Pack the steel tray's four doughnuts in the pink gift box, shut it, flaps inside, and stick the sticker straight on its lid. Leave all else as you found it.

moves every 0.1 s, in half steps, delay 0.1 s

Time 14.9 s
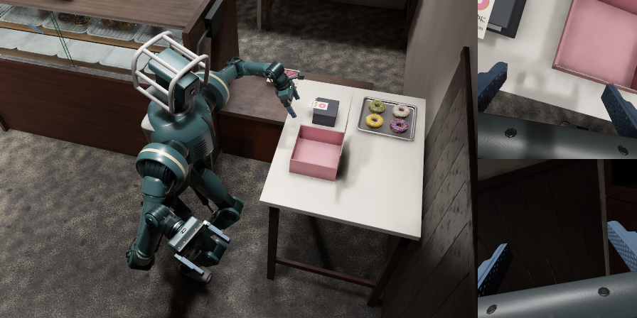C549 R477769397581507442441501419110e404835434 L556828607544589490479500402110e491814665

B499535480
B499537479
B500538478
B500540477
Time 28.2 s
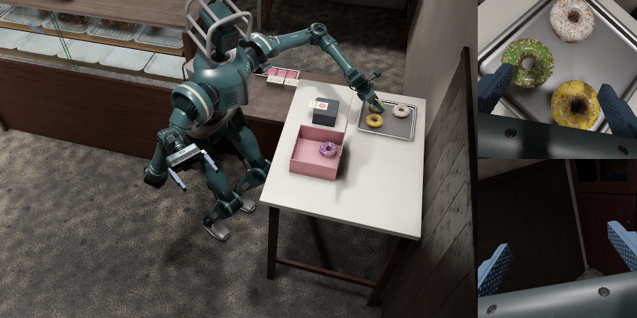C549 R463769462558507419418501442110e406835518 L659852637562578513521500402099e584790689

L609518503500510492500e523512438
L584514502500506492500
L557506498501504494500
L528504496
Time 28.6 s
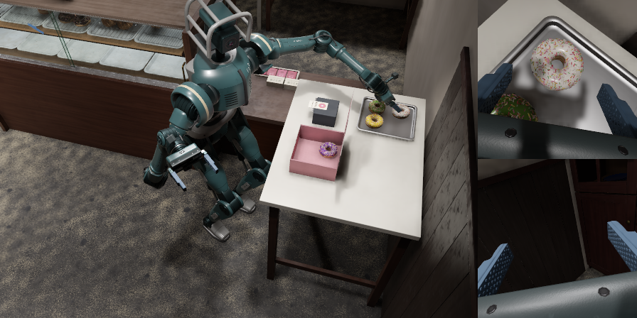C549 R463769462558507419418501442110e406836518 L680856639567574511515501401099e588792678

hold
hold
hold
hold
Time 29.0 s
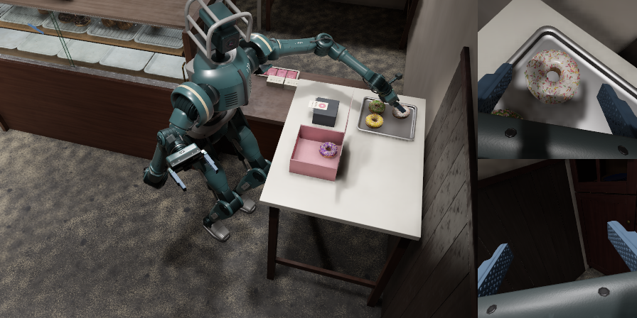C549 R463769462558507419418501442110e406835518 L684856639567573510514501401099e589793675

L511518502500500500496
L521540504
L530562506
L530568506
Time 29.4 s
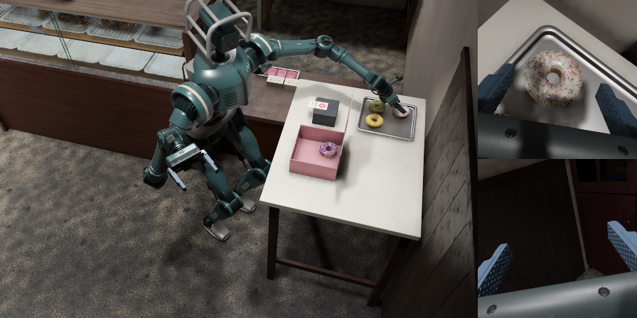C549 R463769462558507419418501442110e406835518 L686860639567573510515500401095e589796672

L519556504
L506534501
L500514500
hold
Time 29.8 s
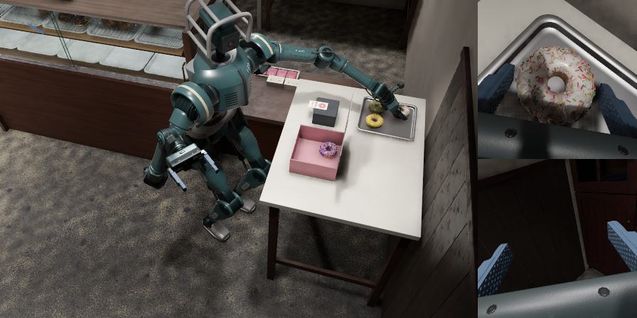C549 R463769462558507419418501442110e406835518 L690871640567573510514500401095e589803663

hold
L502500500500500500470
hold
L500500500
